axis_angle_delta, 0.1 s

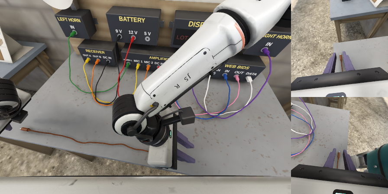R 224 -135 82, -10 -64 -76, -99 16 0, 30. L 325 481 79, 10 64 -77, 99 -16 0, 27. Base. Head 0 54. Camera 144 0 479, 59 0 -81, 0 -100 0

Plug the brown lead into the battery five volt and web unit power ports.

right position: 0.0 0.0 -0.4; rotation: 0.93 -0.36 0.07 0.3
left position: 0.0 0.0 -0.2; rotation: -0.94 -0.15 -0.31 0.1
base: 0.0 0.0 0.0
